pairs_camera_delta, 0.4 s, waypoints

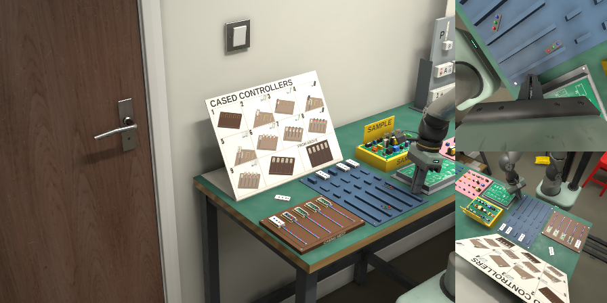R 540 106 1634, -15 93 33, -17 -35 92, 4. Camera 857, -2 -89 -45

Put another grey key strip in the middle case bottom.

position x=-1 y=-9 z=-5 rotation rx=+0.0 ry=+0.2 rz=+0.1 grip=-4
